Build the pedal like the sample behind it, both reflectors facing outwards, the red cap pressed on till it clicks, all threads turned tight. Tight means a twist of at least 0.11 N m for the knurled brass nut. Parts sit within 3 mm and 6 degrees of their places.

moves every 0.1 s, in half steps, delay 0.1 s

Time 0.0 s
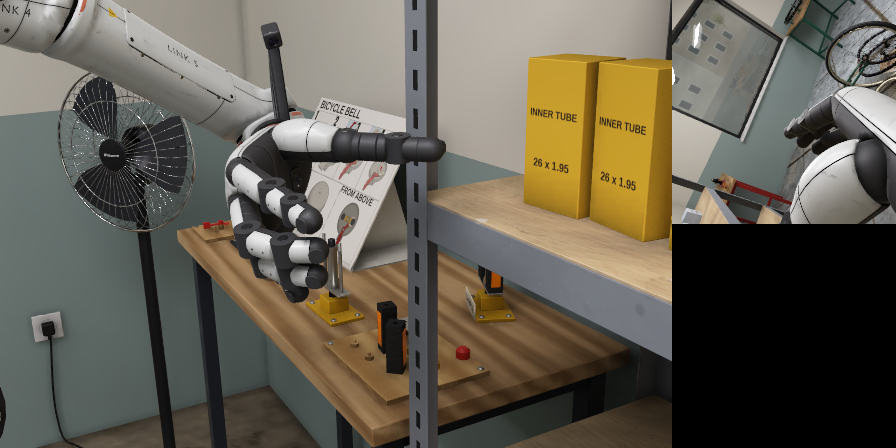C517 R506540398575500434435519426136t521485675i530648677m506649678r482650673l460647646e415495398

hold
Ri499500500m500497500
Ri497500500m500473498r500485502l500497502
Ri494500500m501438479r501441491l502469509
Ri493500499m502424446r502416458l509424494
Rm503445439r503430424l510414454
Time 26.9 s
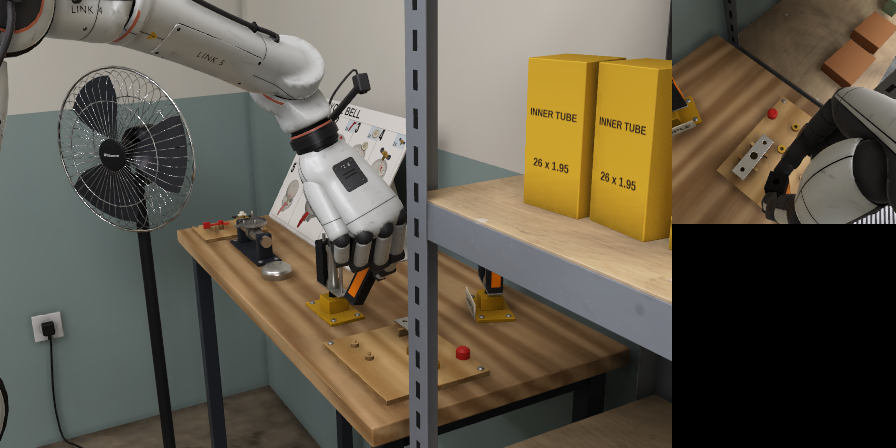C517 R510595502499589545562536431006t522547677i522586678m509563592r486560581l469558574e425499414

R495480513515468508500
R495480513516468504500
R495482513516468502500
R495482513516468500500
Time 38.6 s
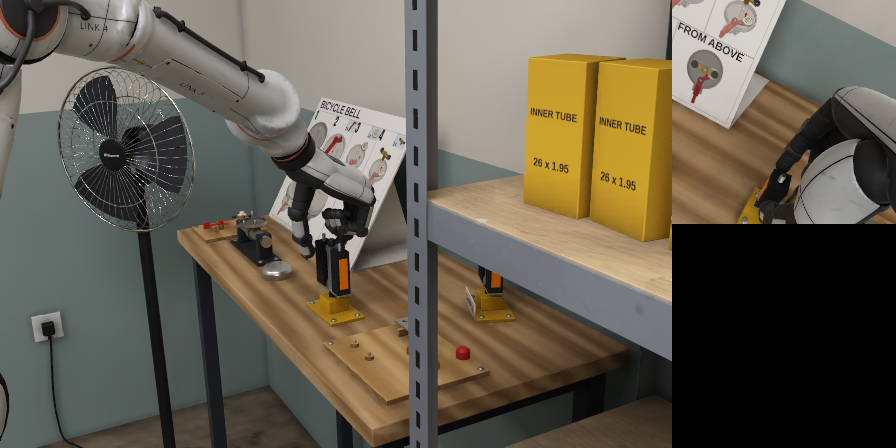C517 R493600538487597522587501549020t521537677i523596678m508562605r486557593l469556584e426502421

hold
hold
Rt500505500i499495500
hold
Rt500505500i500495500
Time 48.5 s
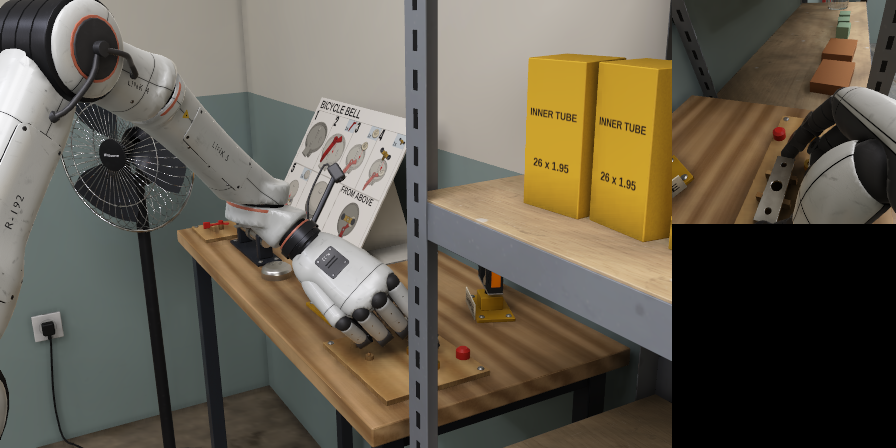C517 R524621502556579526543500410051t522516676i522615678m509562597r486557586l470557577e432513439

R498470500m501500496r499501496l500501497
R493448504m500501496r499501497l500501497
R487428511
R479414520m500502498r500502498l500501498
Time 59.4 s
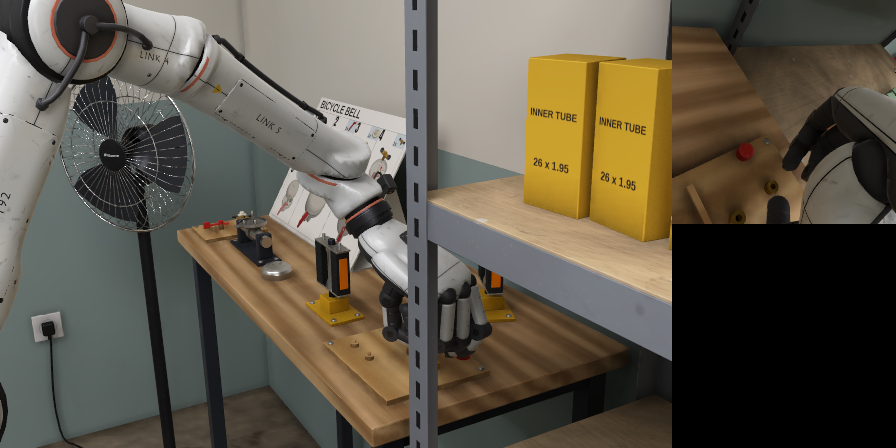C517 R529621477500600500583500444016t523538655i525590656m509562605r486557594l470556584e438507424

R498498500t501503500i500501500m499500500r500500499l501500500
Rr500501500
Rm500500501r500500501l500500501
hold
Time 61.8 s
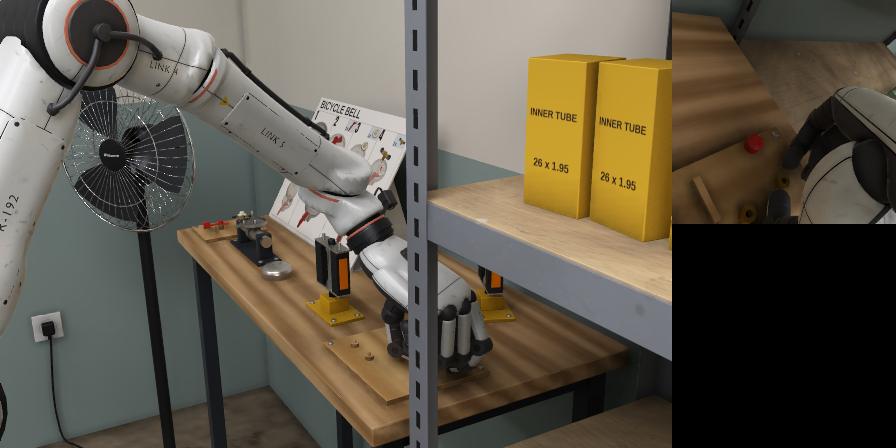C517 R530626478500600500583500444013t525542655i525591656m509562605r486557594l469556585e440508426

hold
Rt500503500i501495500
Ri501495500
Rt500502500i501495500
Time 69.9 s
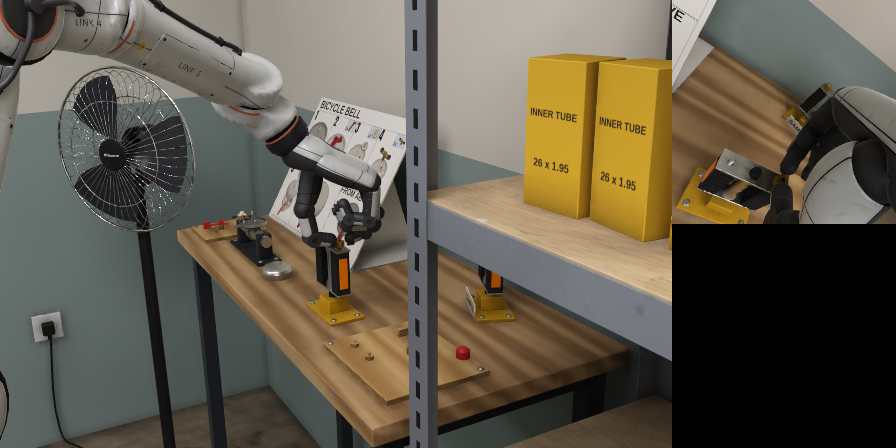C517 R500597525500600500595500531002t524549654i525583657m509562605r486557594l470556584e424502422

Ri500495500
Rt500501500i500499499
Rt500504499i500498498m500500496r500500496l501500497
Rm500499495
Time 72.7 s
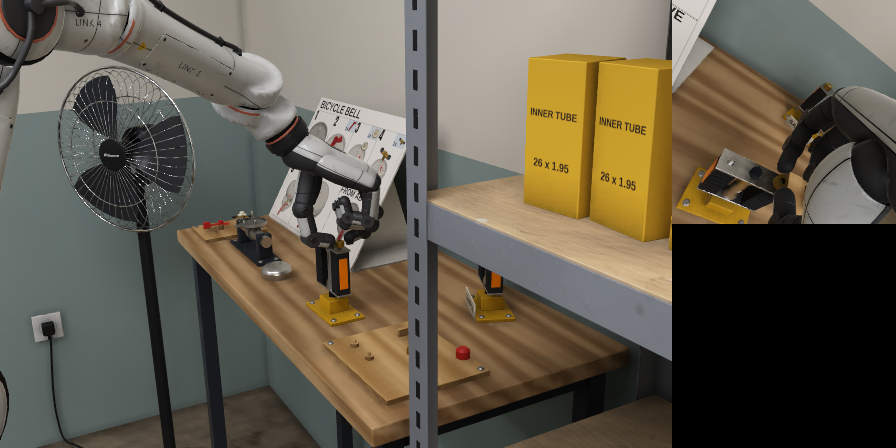C517 R500597525500600500595500531005t518546654i531583657m509563600r486558590l469557581e424502422

Rt498506500i502495500m500500502r500500502
Rt503506500i497494499
Rt505506499i496494498l501500501
Rt505503500m500501501r500500501
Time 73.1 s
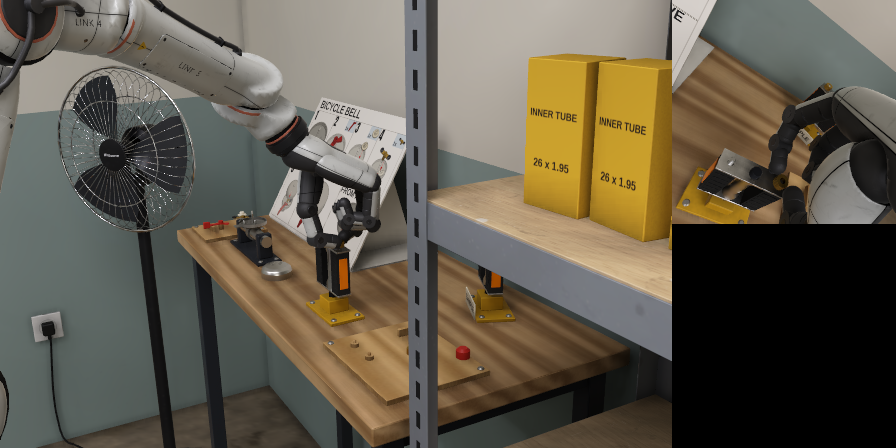C517 R500597525500600500595500531000t512554654i537576657m509563603r486558592l469557583e424502422

R499498498t504502499i497497499
Rt505501499i496498498l500500501
Rt506500499i495498498m500500501r500500501
Rt507501499i495498498
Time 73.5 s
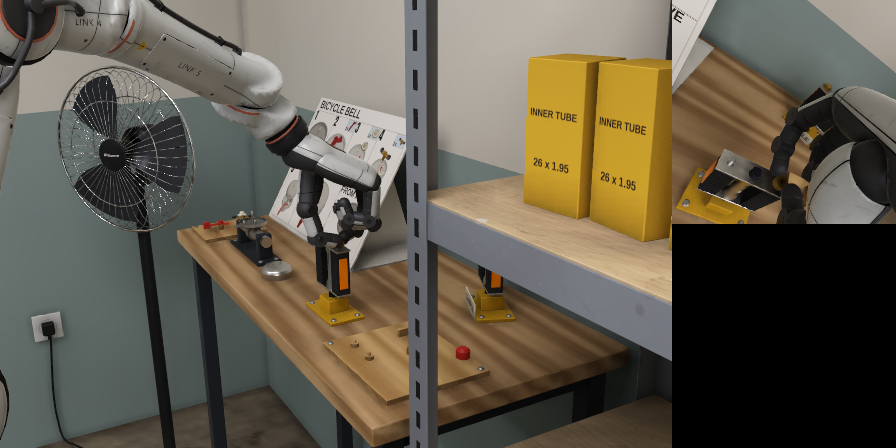C517 R500597525500600500595500531000t514554655i535577657m509564604r486558593l470557584e424502422

Rt508501498i495498498
Rt508502498i495497498
Rt508502498
Ri498497498
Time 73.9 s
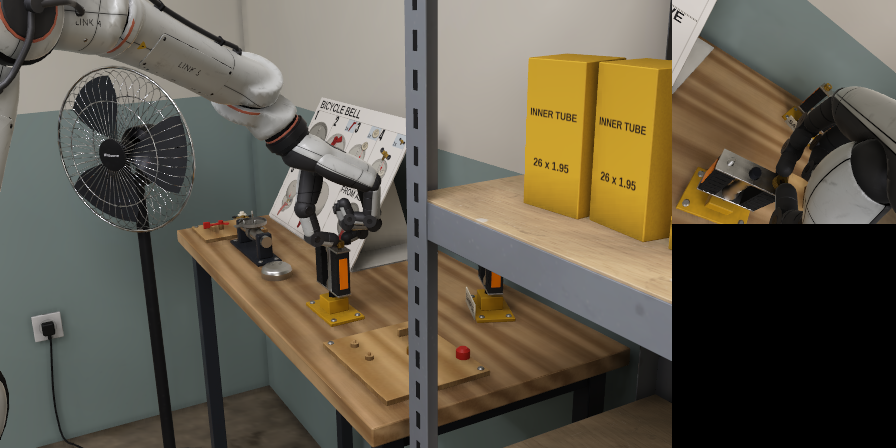C517 R500597525500600500595500531000t521551654i528579658m509564604r486558594l469557584e424502422

Rt503498500i499501499
Rt502495500i499504499
Ri500505500
Rt497496500i503503500
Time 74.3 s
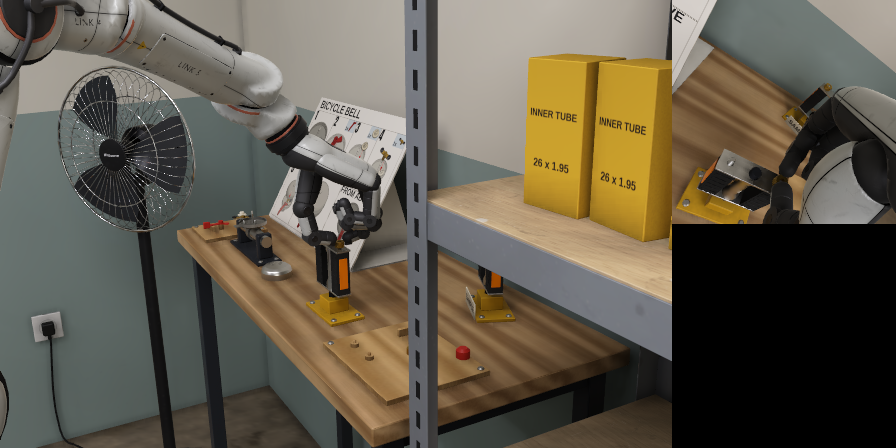C517 R500597525500600500595500531002t525549654i526581657m510564604r486558594l469557584e424502422

Rt491500500i508500500
Rt486504501i511496500
Rt488506500i510494500
Rt494507500i504494500
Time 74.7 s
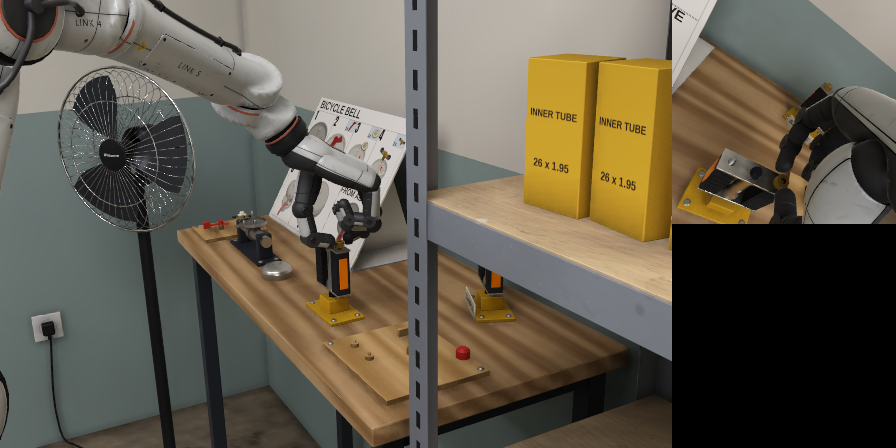C517 R500597525500600500595500531005t517547654i534583657m509564604r486558594l469557584e424502422

Rt501506499i499494499
Rt505506499i496494498
Rt505504500
Rt504502500i497497499
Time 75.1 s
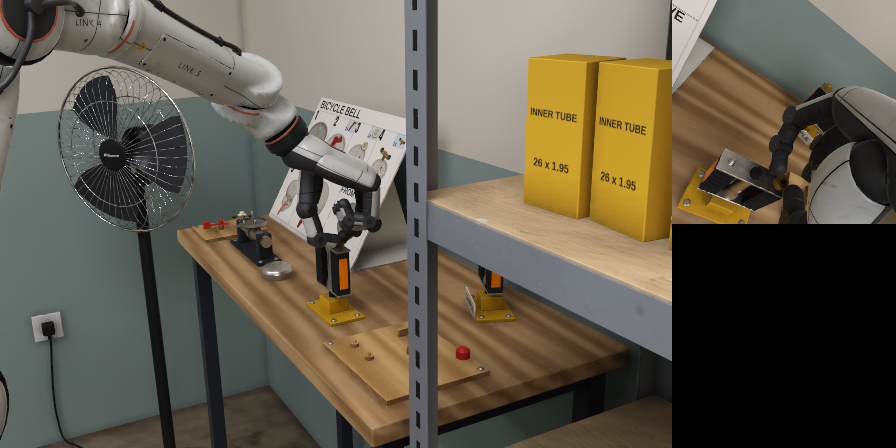C517 R500597525500600500595500531000t513555653i537575656m509564604r486558594l469557584e424502422

Rt505502500i497498499
Rt506501499i496498498
Rt507501499i495498498
Rt508501498i495498498
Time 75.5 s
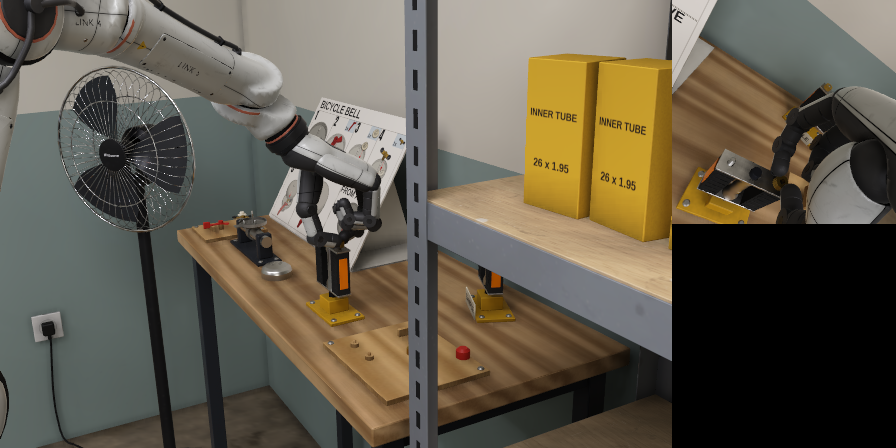C517 R500597525500600500595500531000t515554655i534577657m509564604r486558594l469557584e424502422

Rt508501498i495498498
Rt508502498i496497498
Rt507503499i497497498
Rt504499501i498501500
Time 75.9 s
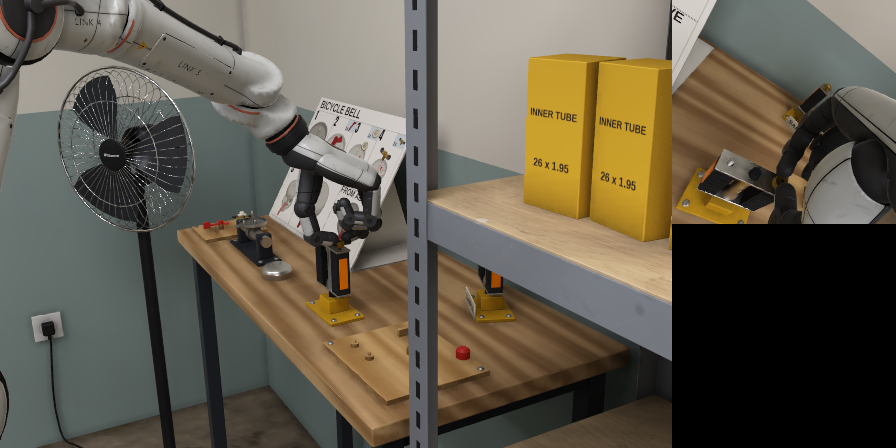C517 R500597525500600500595500531000t522551654i528579657m509564604r486558594l469557584e424502422

Rt503497501i499503500
Rt502495500i500505500
Rt498495500i501504500
Rt493498500i506502500
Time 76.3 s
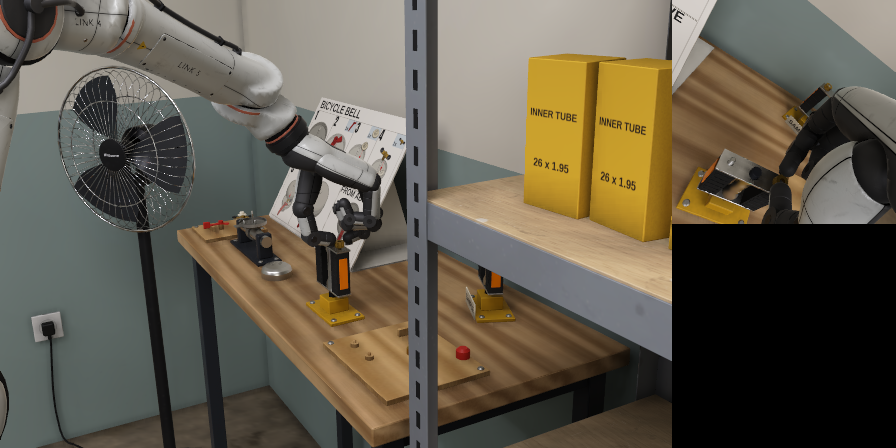C517 R500597525500600500595500531003t526548654i526582657m510564604r486558594l469557584e424502422

Rt488503500i510497500
Rt487506500i511494500
Rt492507500i507494500
Rt498506499i501495499
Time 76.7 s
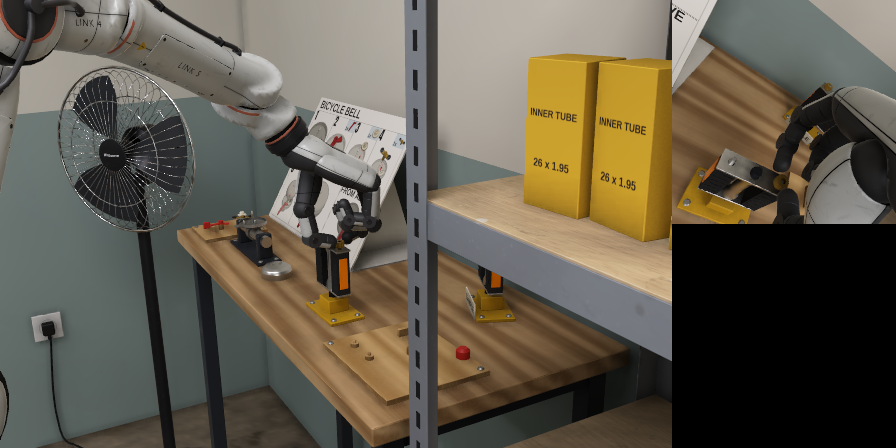C517 R500597525500600500595500531002t514549654i536581657m509564604r486558594l469557584e424502422

Rt504506499i497494498
Rt505506499i496494498
Rt505503500i497496499
Rt504502500i497498499
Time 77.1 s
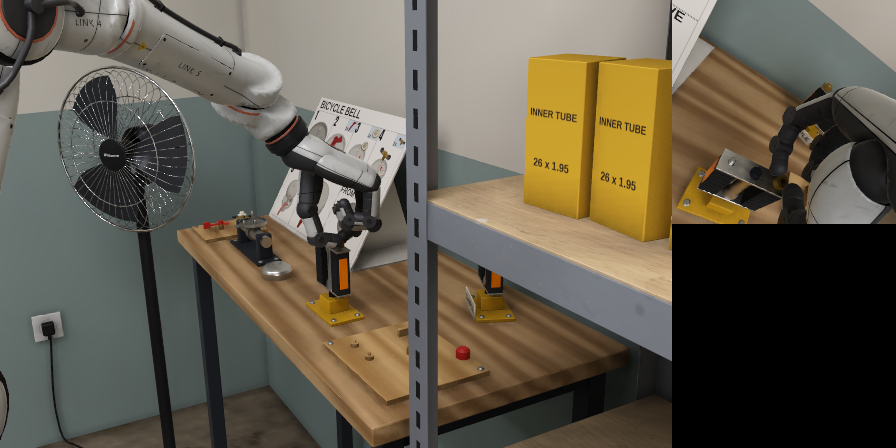C517 R500597525500600500595500531000t513555654i536575657m509564604r486558594l469557584e424502422

Rt505501499i496498498
Rt506500499i495499498
Rt508500498i495499498
Rt508501498i495498498
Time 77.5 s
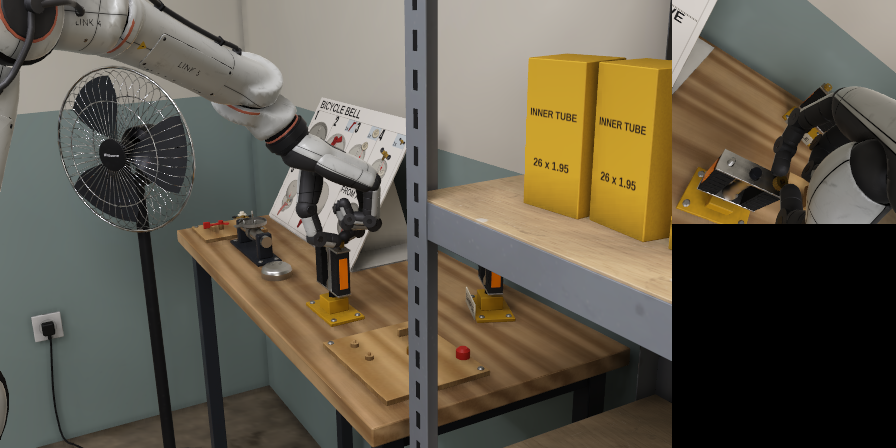C517 R500597525500600500595500531000t515553654i533578657m509564604r486558594l469557584e424502422

Rt508502498i495497498
Rt507503499
Rt506503499i499497499
Rt503498500i499502500
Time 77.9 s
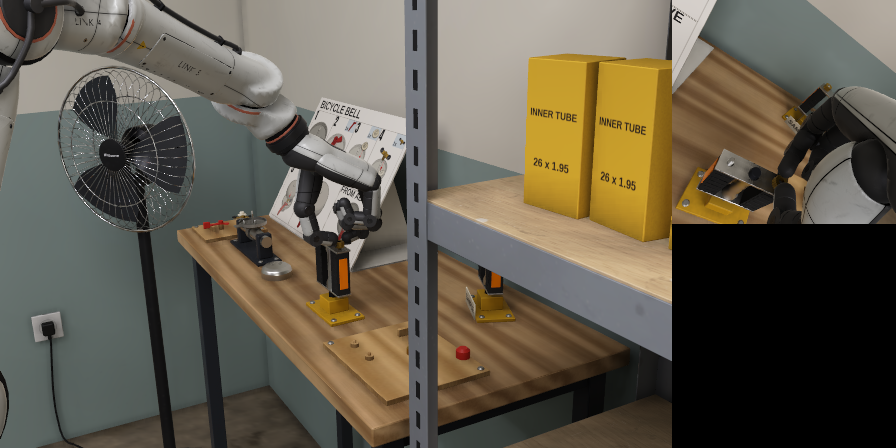C517 R500597525500600500595500531000t522551654i526579657m509564604r486558594l469557584e424502422

Rt502495500i499505500
Ri499505500
Rt496497500i504503500
Rt490501500i509499500
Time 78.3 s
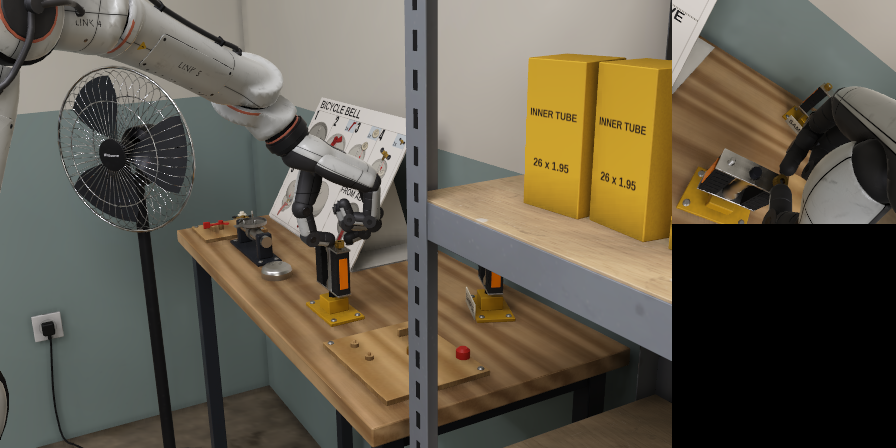C517 R500597525500600500595500531005t525546654i525583657m510564604r486558594l469557584e424502422

Rt487505500i512495500
Rt490506500i509494500
Rt496506500i503494499
Rt501506500i498494499
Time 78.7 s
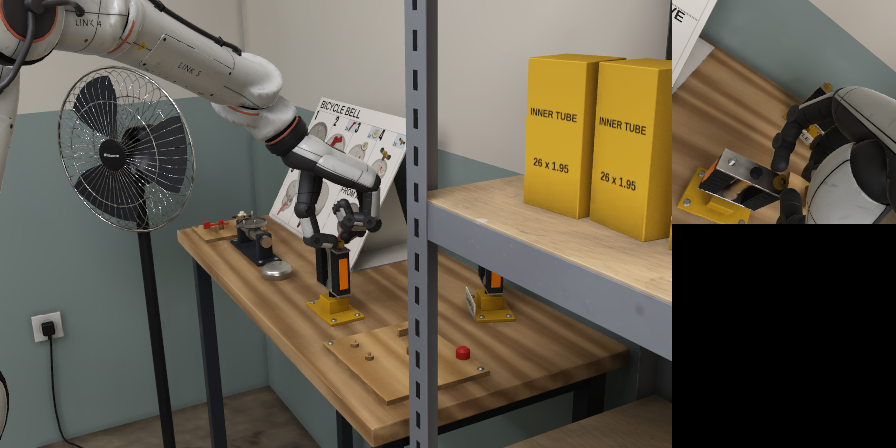C517 R500597525500600500595500531000t511551654i538579657m509564604r486558594l469557584e424502422

Rt505506499i496494498
hold
Rt504502499i497498499
Rt505501499i496498499
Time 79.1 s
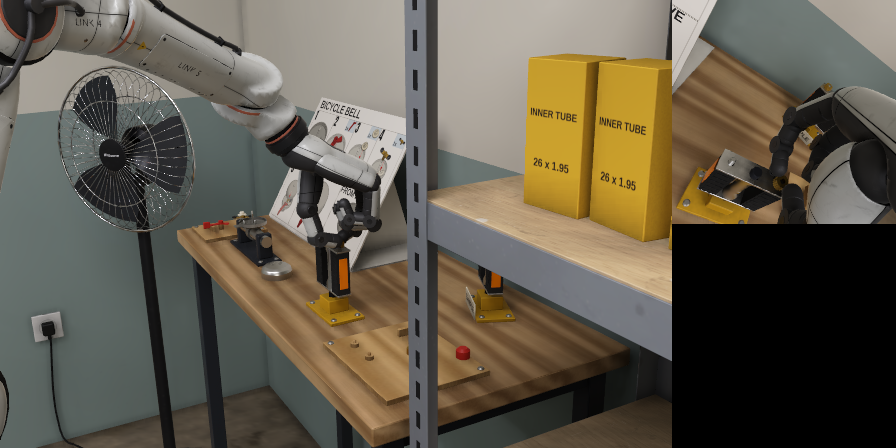C517 R500597525500600500595500531000t513555654i536575657m509564604r486558594l469557584e424502422

Rt506501499i495499499
Rt507501499i495499498
Rt508501499i495498498
Rt508502498i496498498
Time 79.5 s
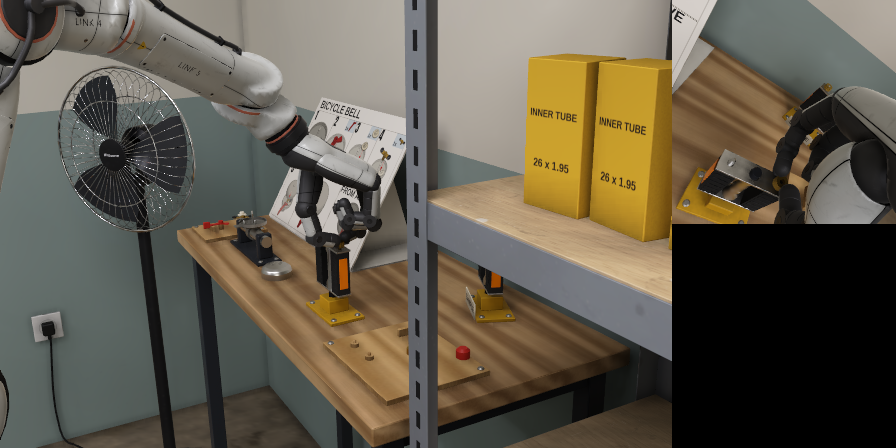C517 R500597525500600500595500531000t516552654i532578657m509564604r486558594l469557584e424502422

Rt508503498i497497498
Rt506503498
Rt503499500i498501500
Rt502496500i499504500
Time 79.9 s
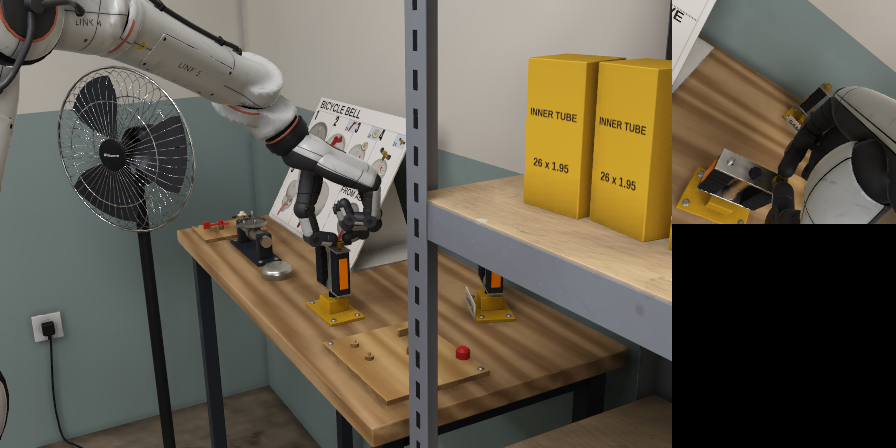C517 R500597525500600500595500531000t524551654i527580657m509564604r486558594l469557584e424502422

Rt501494500i499505500
Rt498496500i502503500
Rt492499500i507500500
Rt487504500i511496500
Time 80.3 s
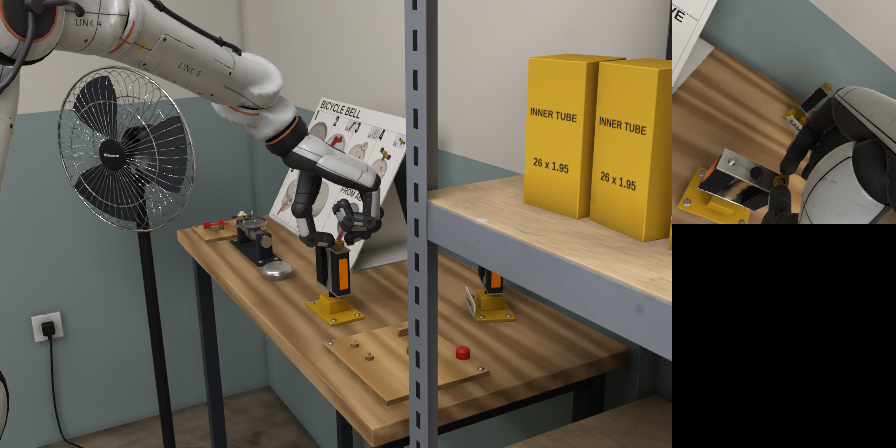C517 R500597525500600500595500531007t525546654i526584657m510564604r486558594l469557584e424502422

Rt487506500i511494499
Rt493506500i506494499
Rt500506500i500495499
Rt504506499i496494499
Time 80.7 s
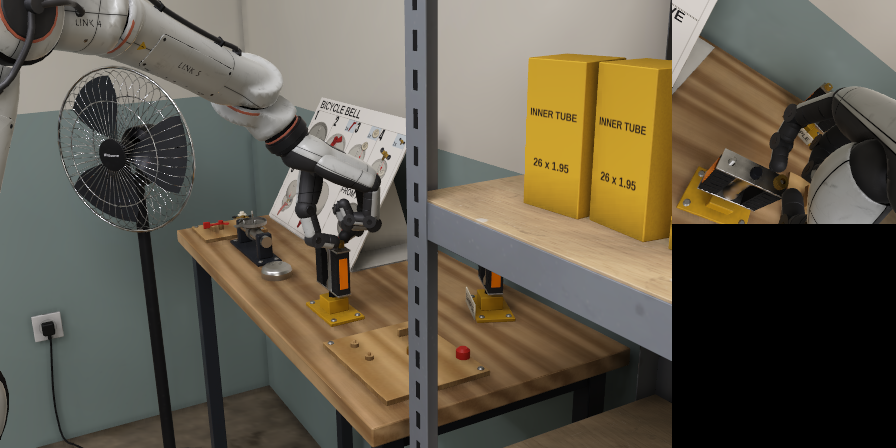C517 R500597525500600500595500531000t511551654i539579656m509564604r486558594l469557584e424502422

Rt505506499i496495499
Rt504503499i497497499
Rt505502499i497498499
Rt506501499i496498498
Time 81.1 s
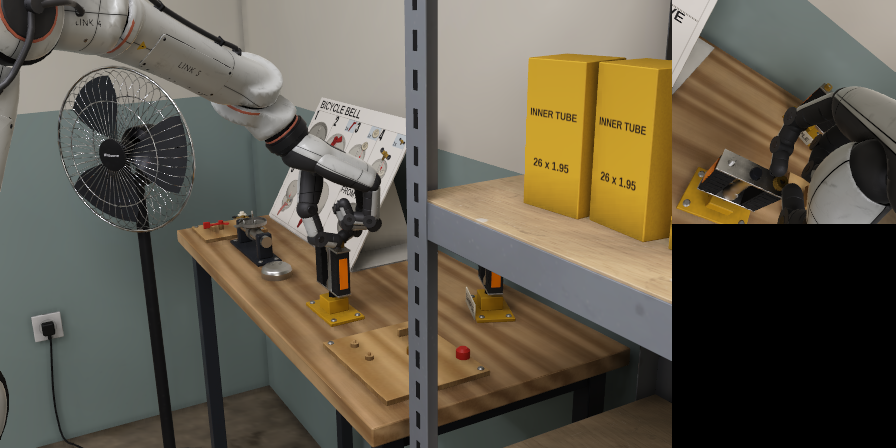C517 R500597525500600500595500531000t513555654i536576657m509564604r486558594l469557584e424502422

Rt507501499i496499498
Rt507501498i495498498
Rt508501498i495498498
Rt508502498i495497498
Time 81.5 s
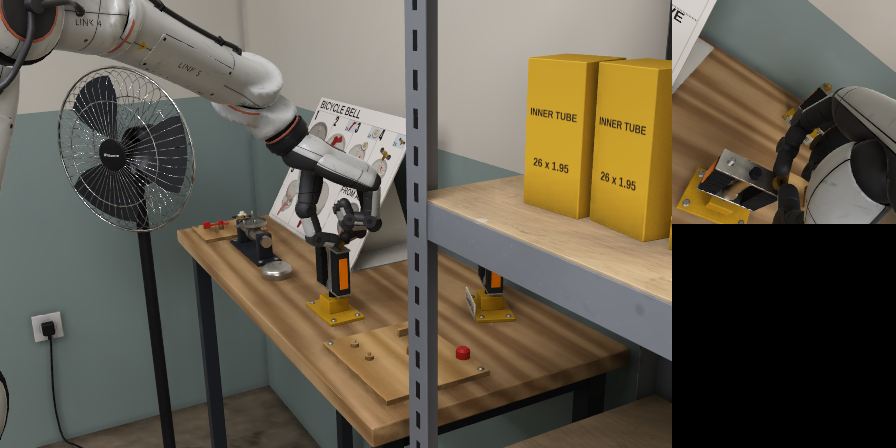C517 R500597525500600500595500531000t518552654i532579657m509564604r486558594l469557584e424502422

Rt507503499
hold
Rt502497500i499503500
Rt502495500i499506500
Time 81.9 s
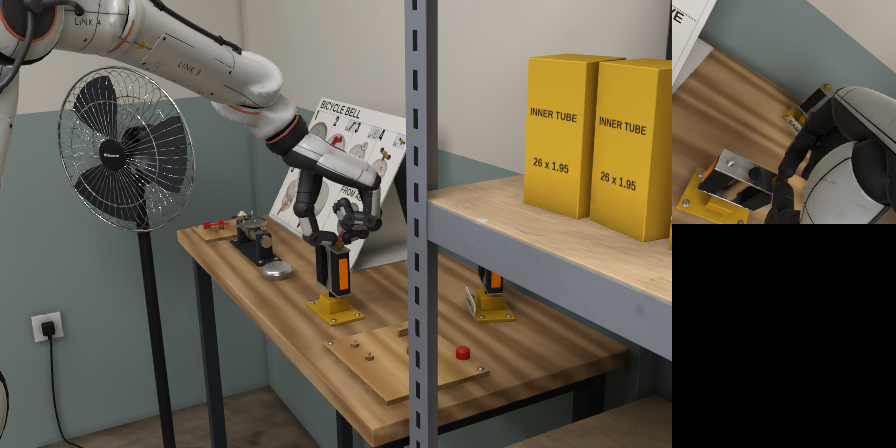C517 R500597525500600500595500531000t524550654i526579657m510564604r486558594l469557584e424502422

Rt500495500i500505500
Rt494497500i504502500
Rt489502500i510498500
Rt487505500i512495500
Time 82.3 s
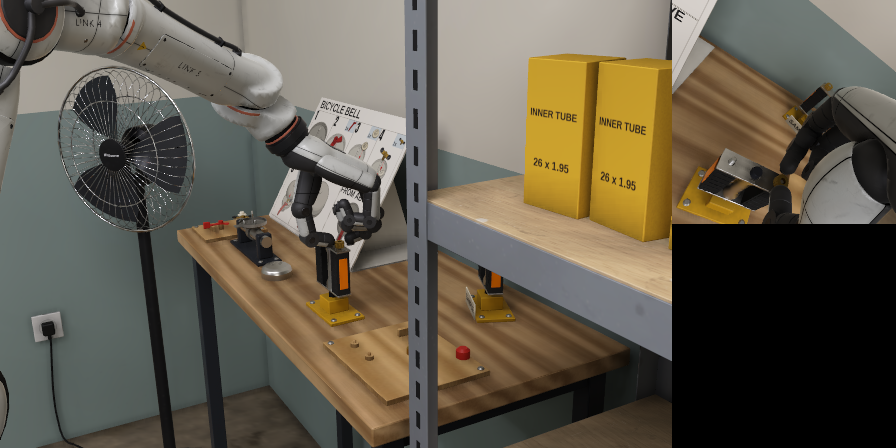C517 R500597525500600500595500531007t524546654i527584657m510564604r486558594l469557584e424502422

Rt491507500i508494500
Rt497506500i502494499
Rt502506500i497494499
Rt505506499i496494498
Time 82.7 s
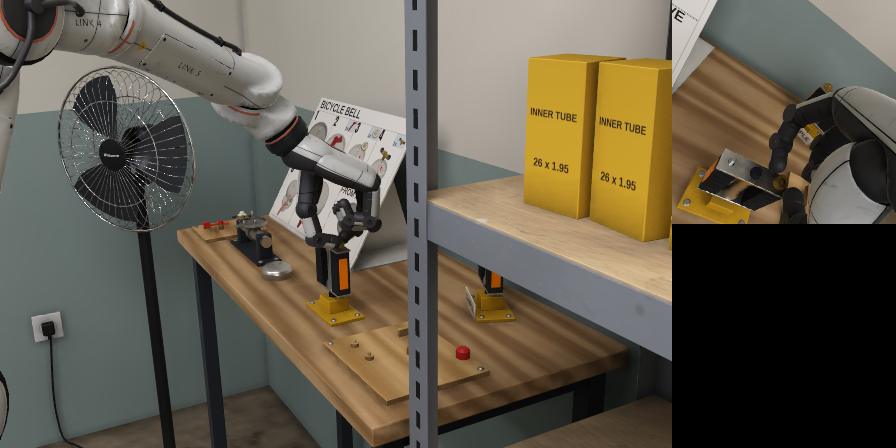C517 R500597525500600500595500531000t511552654i538578657m509564604r486558594l469557584e424502422

Rt505503499i497496499
Ri497498499
Rt505501499
Rt506501499i496499498
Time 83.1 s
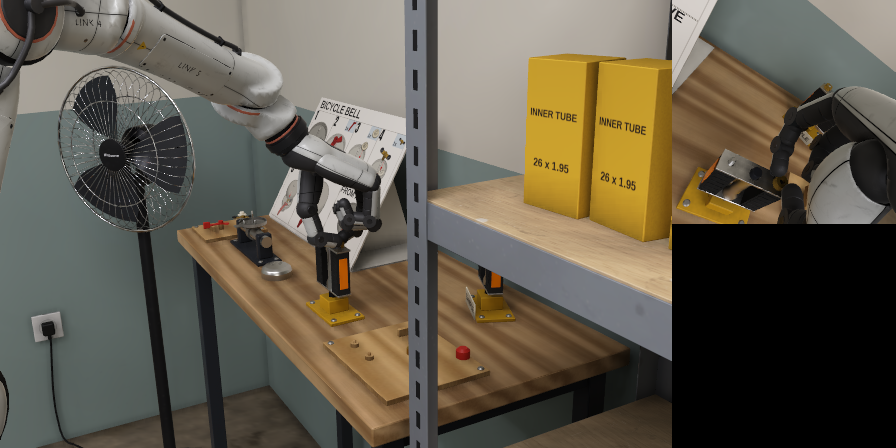C517 R500597525500600500595500531000t513554654i535576657m509564604r486558594l469557584e424502422

Rt507501499i495499498
Rt508501498i494498498
Rt508502498i495497498
Rt508502498i497497498
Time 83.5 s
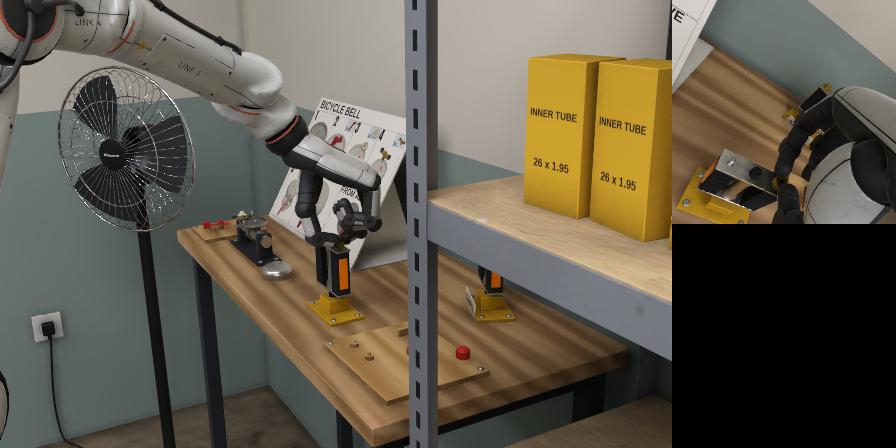C517 R500597525500600500595500531000t518552654i530579657m509564604r486558594l469557584e424502422

hold
Rt504499500i499502500
Rt502496500i499505500
Rt501495500
